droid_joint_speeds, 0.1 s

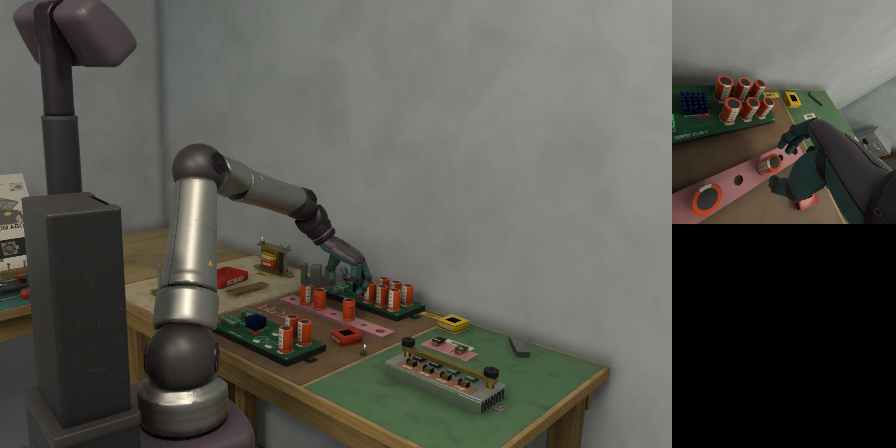R joints -55 40 -34 75 -17 59 81, 593 238 87, 1 0 -100, 73 -68 0, 41, tips 15 19 124, 24 75 126, 6 74 125, -10 41 66, -21 39 60. Torso joints 525. Base. Camera -333 -884 574, 60 77 -22, 79 -62 2

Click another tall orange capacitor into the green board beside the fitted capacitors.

[0.04, 0.02, 0.02, 0.08, -0.01, -0.14, -0.05, 0.58, 0.000, 0.000, 0.000, 0.000, 0.000, 0.000, 0.000, 0.000, 0.000, 0.000, 0.000, 0.000, 0.000, 0.000, 0.000, 0.000, 0.000, 0.000, 0.00]
